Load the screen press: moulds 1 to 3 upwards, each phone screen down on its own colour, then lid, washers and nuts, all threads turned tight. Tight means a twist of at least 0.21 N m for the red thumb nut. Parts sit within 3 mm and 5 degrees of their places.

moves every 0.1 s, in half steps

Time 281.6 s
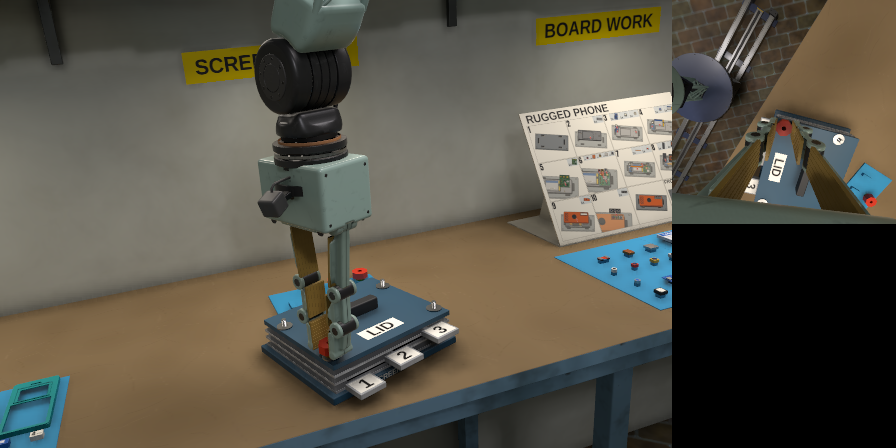C519 R487593425500600500437500578029e532413372

R500500500500584500500
R503500500500584500500
R503500500500584500500
R503500500499584499500
R500500500499584499500
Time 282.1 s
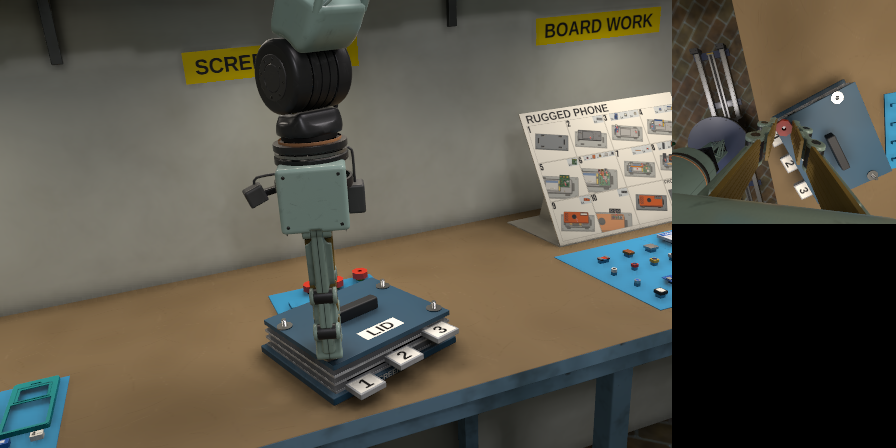C519 R487593425500600500507500600029e532413372

R501500499500584500500
R503500500500584500500
R503500500500584500500
R501500501499584499500
R500500500499584499500
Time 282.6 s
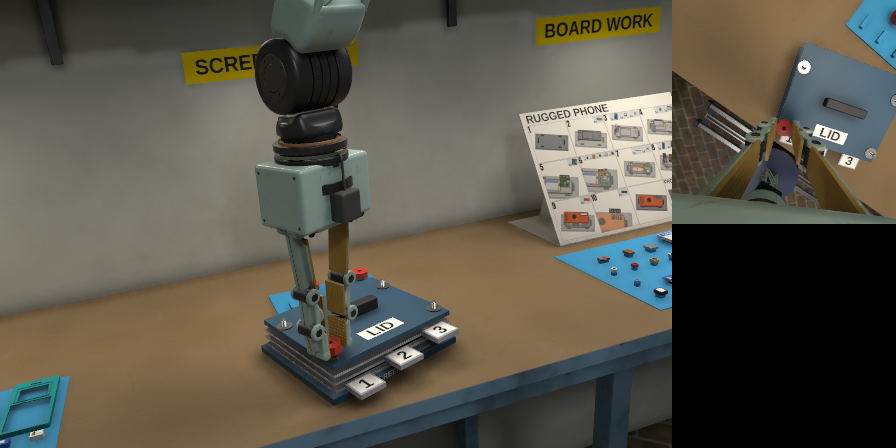C519 R487593425500600500574500568029e532413372

R500500500499584499500
R501500499500584500500
R503500500500584500500
R503500500500584500500
R501500501500584500500
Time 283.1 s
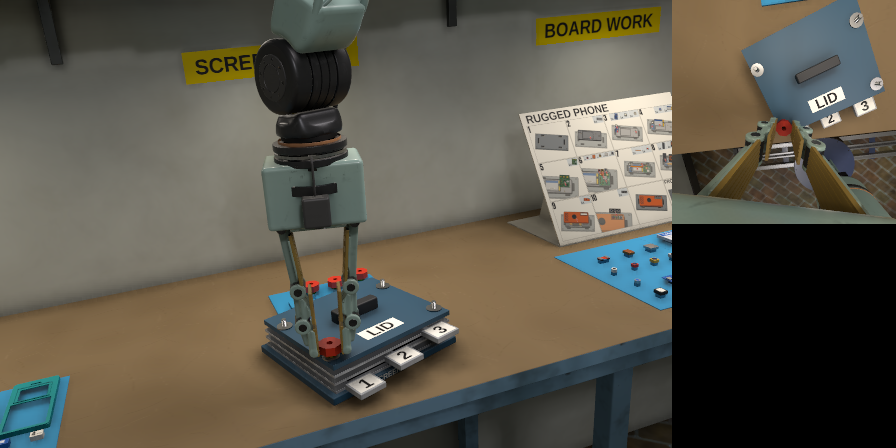C519 R487593425500600500600500498029e532413372

R500500500500584500500
R500500500499584499500
R500500500500584500500
R503500500500584500500
R503500500500584500500
